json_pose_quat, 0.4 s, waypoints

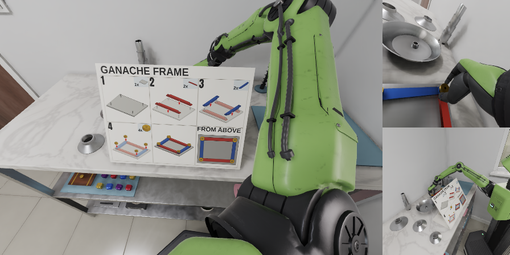R 595 -475 44, 0 0 -100, 98 19 0, 16, tips 17 26 124, 15 69 125, 7 45 69, -10 42 62. Base. Head -38 48. Camera 112 -49 448, 53 -41 -74, -62 -79 0
{"arm": {"position": [0.595, -0.475, 0.044], "rotation": [0.001, -0.638, -0.770, 0.000], "gripper": 0.016, "thumb": [0.017, 0.026, 0.124], "index": [0.015, 0.069, 0.125], "middle": [0.007, 0.045, 0.069], "ring": [-0.010, 0.042, 0.062]}, "base": [0.000, 0.000, 0.000], "head": [-0.663, 0.839]}

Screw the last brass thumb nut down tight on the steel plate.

{"arm": {"position": [0.595, -0.475, 0.043], "gripper": 0.009, "thumb": [-0.003, 0.032, 0.125], "index": [0.033, 0.062, 0.126], "middle": [0.007, 0.045, 0.068]}}
